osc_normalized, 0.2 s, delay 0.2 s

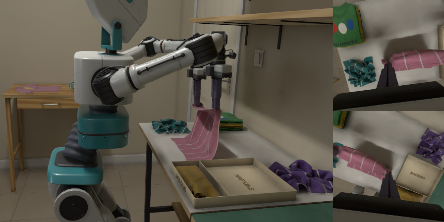R 482 -77 229, 5 0 -100, 25 -97 1, 2. L 484 164 188, 5 0 -100, -1 -100 0, 2. Base. Camera -30 -1318 513, 23 94 -23, 97 -23 5

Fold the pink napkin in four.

[0.097, 0.002, -0.094, 0.000, 0.000, 0.000, 1.00, 0.092, -0.004, -0.085, 0.000, 0.000, 0.000, 1.00, 0.000, 0.000, 0.000]
